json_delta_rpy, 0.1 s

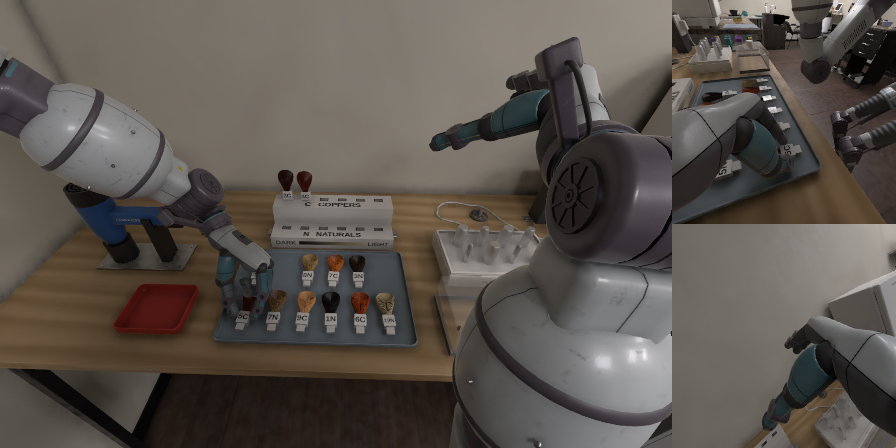R 673 25 402, 62 68 -39, 79 -52 33, 119, tips 21 -14 152, 30 130 154, 6 130 155. L 477 352 25, -52 -16 -84, -33 94 2, 9, tips 22 -37 153, 23 -79 155, 8 -54 93. Camera 226 36 540, 71 32 -63, 42 -91 0

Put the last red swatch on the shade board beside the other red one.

{"left": {"grip": 0.00, "thumb": {"thumb_x": 0.0, "thumb_y": -3.8, "thumb_z": -0.9}, "index": {"index_x": 1.0, "index_y": 3.9, "index_z": -0.9}, "middle": {"middle_x": 0.0, "middle_y": 0.0, "middle_z": -3.0}}}
